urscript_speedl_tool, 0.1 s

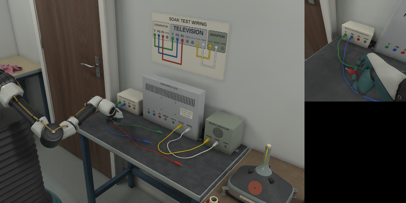R -244 882 1507, -31 91 27, 62 -2 78, 0, tips 18 35 106, 21 55 108, 7 45 62, -10 43 55, -22 41 51. Base. Camera 1703, 0 44 90, 100 0 0

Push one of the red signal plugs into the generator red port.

speedl(in_tool([0.043, -0.012, -0.012, -0.33, 0.02, 0.69]), a=5)
rq_move(255)
set_thumb([0.000, 0.010, -0.001])
set_index([0.009, -0.010, -0.015])
set_middle([0.000, 0.000, 0.000])
set_ring([0.000, 0.000, 0.000])
set_little([0.000, 0.000, 0.000])
set_base([0.000, 0.000, 0.00])
